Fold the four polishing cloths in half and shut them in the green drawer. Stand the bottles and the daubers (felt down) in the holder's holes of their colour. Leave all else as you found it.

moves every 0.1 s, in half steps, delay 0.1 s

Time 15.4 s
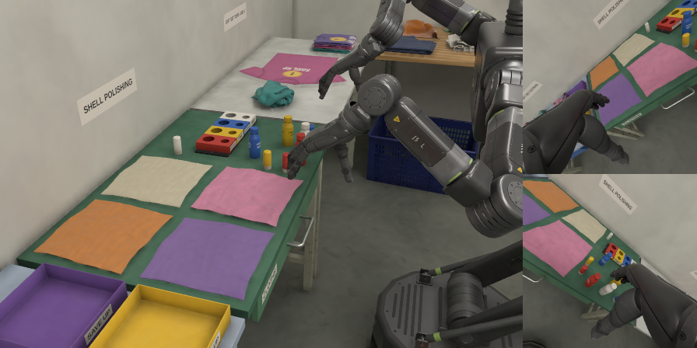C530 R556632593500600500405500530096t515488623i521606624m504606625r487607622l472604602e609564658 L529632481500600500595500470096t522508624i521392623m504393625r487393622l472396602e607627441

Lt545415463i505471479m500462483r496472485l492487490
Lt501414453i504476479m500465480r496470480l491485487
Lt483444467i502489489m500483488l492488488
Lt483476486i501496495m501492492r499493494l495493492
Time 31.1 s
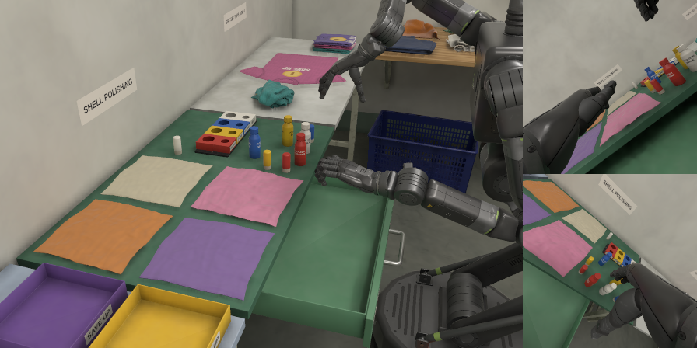C530 R556632593500600500405500531096t515488623i521606624m504606625r487607622l472604602e609564658 L539670533442576531566566463000t564404579i523420605m504416611r487421605l468432591e649677489

L457484519482498469500
L457482519480498467500
L458482521482498466500
L458484521483500468500
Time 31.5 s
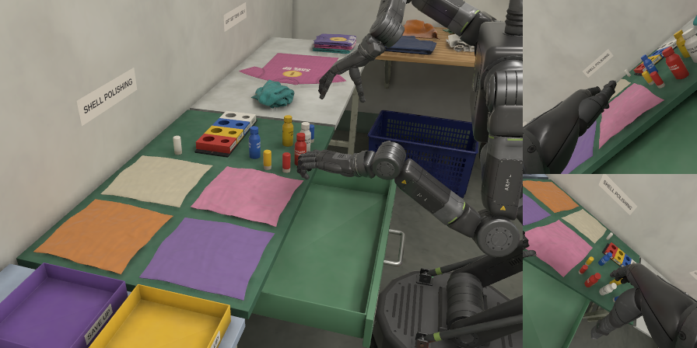C530 R556632593500600500405500531096t515488623i521606624m504606625r487607622l472604602e609564658 L530668536459589520578545458000t564404579i523420605m504416611r487421605l468432591e625678492

L458484521483500468500
L458482521482500469500
L460482520482498469500
L463484518484498472500
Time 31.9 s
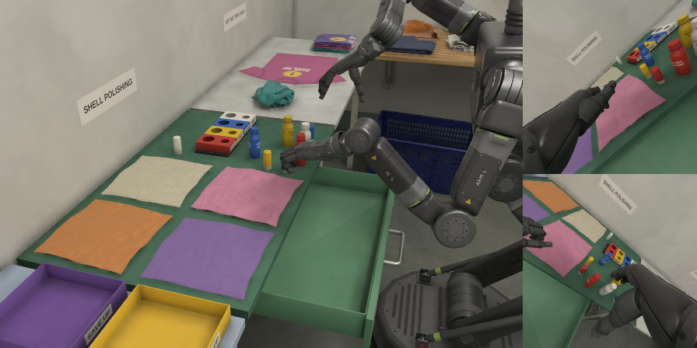C530 R556632593500600500405500531096t515488623i521606624m504606625r487607622l472604602e609564658 L523666540480598509586522454000t564404579i523420605m504416611r487421605l468432591e603672496

L468486517486498475500
L475488514490500480500
L484490509492500486500
L494494505
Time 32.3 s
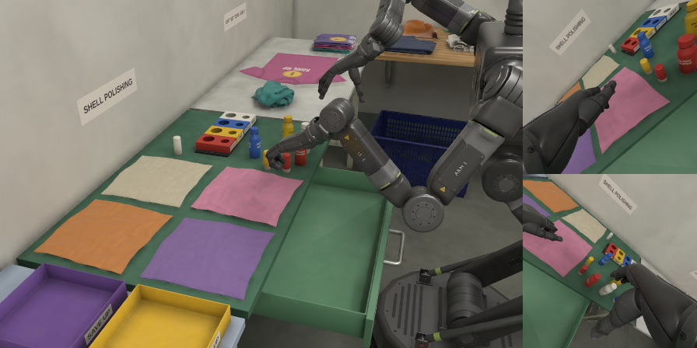C530 R556632594500600500405500530096t515488623i521606624m504606625r487607622l472604602e609564658 L517664542496600501589504454000t564404579i523420605m504416611r487421605l468432591e590666501

hold
hold
hold
L503498500500500500500
Lt502503502i500499502
